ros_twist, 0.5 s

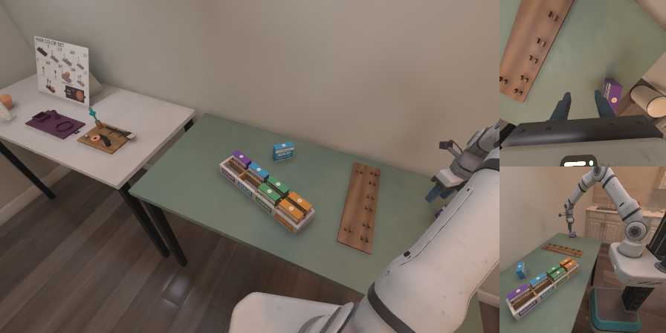R 530 -361 959, 1 0 -100, 39 -92 0, 45. Base. Camera 2 162 1588, 67 10 -74, 15 -99 0

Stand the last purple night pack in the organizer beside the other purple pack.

twist: {linear: {x: -0.024, y: -0.169, z: -0.058}, angular: {x: 0.00, y: 0.00, z: -0.16}}
gripper: {position: 0.045}
cmd_vel: {linear: {x: 0.000, y: 0.000}, angular: {z: 0.000}}
